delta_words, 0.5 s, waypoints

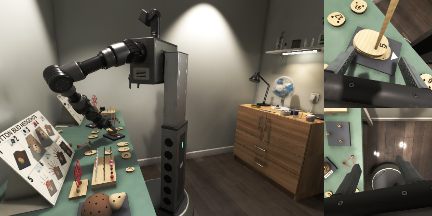R -268 159 1629, -13 97 22, 85 0 52, 72. L -361 408 1120, 35 71 61, 87 0 -50, 89. Base. Camera 480, 0 22 98, 100 -2 0

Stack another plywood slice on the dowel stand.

R right 1 tipaway 0 L right 87 down 11 near 86 ccw 35 B500500500
